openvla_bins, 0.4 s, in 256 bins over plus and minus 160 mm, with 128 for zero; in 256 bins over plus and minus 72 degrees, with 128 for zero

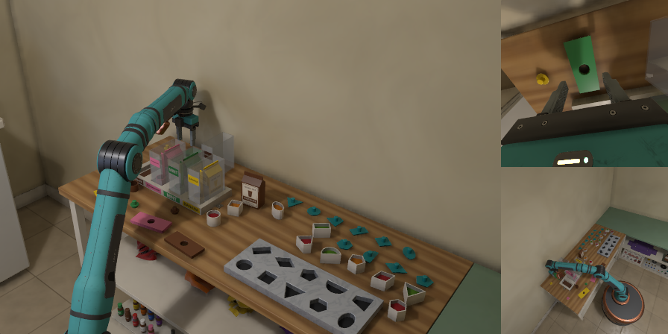R -269 -112 2225, -2 87 49, 78 32 -54, 65. Base. Camera 1103, 2 -87 -50

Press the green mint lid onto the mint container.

128 133 131 128 128 128 151 128 128 128
